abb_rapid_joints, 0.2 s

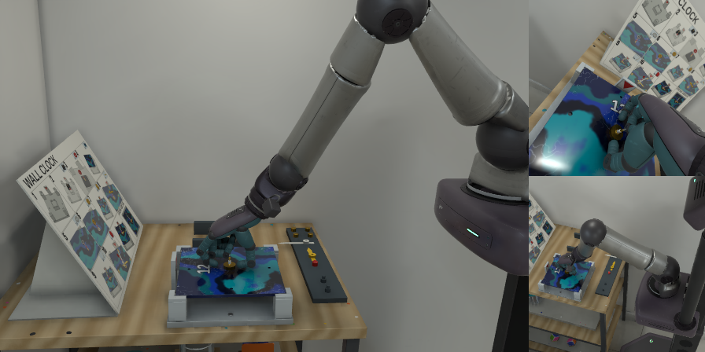R joints -16 55 -34 110 -47 -26 63, 558 -89 894, 0 -1 -100, 99 -16 0, 22, tips 17 21 106, 17 73 108, 6 43 74, -10 40 66, -22 39 60. Torso joints 776. Base. Camera 599 790 1352, -12 -95 -28, -99 11 4
MoveAbsJ [-15.9,54.7,-34.2,110.0,-46.7,-26.3,63.1], vmax, fine, tool0;
g_MoveTo 22.2;
Set_thumb [16.6,20.6,106.4];
Set_index [16.5,72.5,107.9];
Set_middle [6.2,43.2,73.9];
Set_ring [-9.6,40.4,65.9];
Set_little [-21.5,39.2,59.9];
Set_torso [775.7];
Set_base [0.0,0.0,0.0];

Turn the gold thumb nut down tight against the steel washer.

MoveAbsJ [-4.6,57.4,-33.7,101.4,-78.3,-50.2,52.6], vmax, fine, tool0;
g_MoveTo 22.6;
Set_thumb [16.1,20.1,106.8];
Set_index [16.4,72.3,107.8];
Set_middle [6.2,43.2,74.0];
Set_ring [-9.7,40.3,66.0];
Set_little [-21.4,39.3,59.9];
Set_base [-0.2,-0.1,0.0];
